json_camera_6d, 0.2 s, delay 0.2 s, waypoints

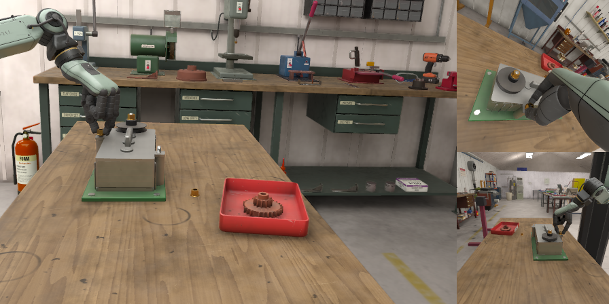R -313 -61 1134, -5 96 27, 95 13 -30, 2, tips 20 41 148, 21 70 151, 9 54 76, -13 52 67. Base. Camera 364, 6 -96 -26
{"arm": {"position": [-0.313, -0.061, 1.134], "rotation": [0.320, -0.237, 0.917, 0.946, 0.135, -0.295], "gripper": 0.002, "thumb": [0.020, 0.041, 0.148], "index": [0.021, 0.070, 0.151], "middle": [0.009, 0.054, 0.076], "ring": [-0.013, 0.052, 0.067]}, "base": [0.000, 0.000, 0.000]}

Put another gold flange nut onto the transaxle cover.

{"arm": {"position": [-0.314, -0.061, 1.135], "rotation": [0.806, -0.110, 0.582, 0.589, 0.242, -0.771], "gripper": 0.000, "thumb": [0.022, 0.053, 0.144], "index": [0.024, 0.056, 0.145], "middle": [0.009, 0.054, 0.076], "ring": [-0.013, 0.052, 0.068]}, "base": [0.000, 0.000, 0.000]}
